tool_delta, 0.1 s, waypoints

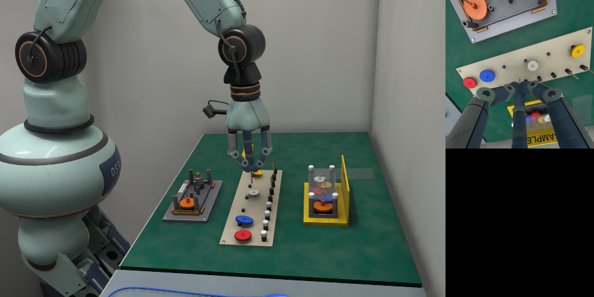R 28 377 809, 1 100 0, 84 0 54, 0, tips 0 -8 146, 7 4 147, -7 4 147. Base. Camera 475, -3 38 92, 100 8 0

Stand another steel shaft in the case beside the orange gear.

R518475488501501517500t500502499i496498498m504498498 B500500500
